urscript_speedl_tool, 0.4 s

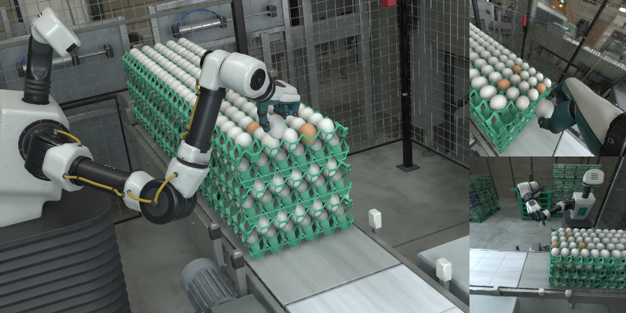R 24 524 1395, -8 93 36, 74 -18 64, 24, tips 14 20 124, 15 74 125, 6 44 67, -10 42 59, -21 41 54. Camera 1516, -5 39 92, 99 13 0

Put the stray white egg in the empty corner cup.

speedl(in_tool([0.134, -0.020, 0.084, 0.23, -0.01, -0.13]), a=5)
rq_move(229)
set_thumb([0.000, 0.000, 0.000])
set_index([0.000, 0.000, 0.000])
set_middle([0.000, 0.000, 0.000])
set_ring([0.000, 0.000, 0.000])
set_little([0.000, 0.000, 0.000])
